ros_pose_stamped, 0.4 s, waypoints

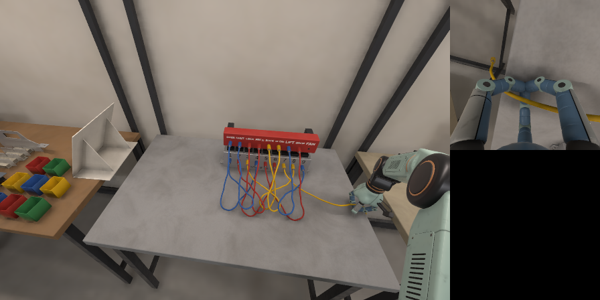R 550 -268 861, 0 0 -100, 22 98 0, 0, tips 0 -7 133, 5 4 134, -7 4 133. Base. Camera 53 222 1565, 75 11 -66, 14 -99 0
pose: {position: {x: 0.5504, y: -0.2677, z: 0.8611}, orientation: {x: 0.111, y: 0.994, z: -0.001, w: 0.002}}
gripper: {position: 0.0000}
thumb: {thumb_x: 0.0000, thumb_y: -0.0074, thumb_z: 0.1332}
index: {index_x: 0.0053, index_y: 0.0038, index_z: 0.1339}
middle: {middle_x: -0.0074, middle_y: 0.0040, middle_z: 0.1331}
base: {forward: 0.0000, left: 0.0000, turn_left: 0.000}

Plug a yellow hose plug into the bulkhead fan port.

pose: {position: {x: 0.5506, y: -0.2677, z: 0.8821}, orientation: {x: 0.111, y: 0.994, z: -0.001, w: 0.001}}
thumb: {thumb_x: 0.0000, thumb_y: -0.0054, thumb_z: 0.1312}
index: {index_x: 0.0014, index_y: 0.0016, index_z: 0.1308}
middle: {middle_x: -0.0037, middle_y: 0.0022, middle_z: 0.1308}
base: {forward: 0.0004, left: -0.0004, turn_left: 0.000}
